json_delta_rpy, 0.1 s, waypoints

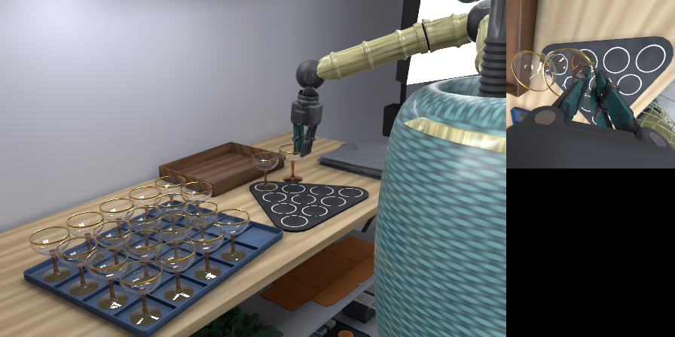R 737 -418 148, 11 2 -99, -98 -15 -11, 11. Camera -215 770 631, 66 -67 -34, -72 -69 -3

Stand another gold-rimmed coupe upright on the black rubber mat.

{"arm": {"position": {"x": -1.1, "y": 0.7, "z": -15.1}, "rotation": {"roll": -0.1, "pitch": 0.5, "yaw": -0.4}, "grip": 0.00}}
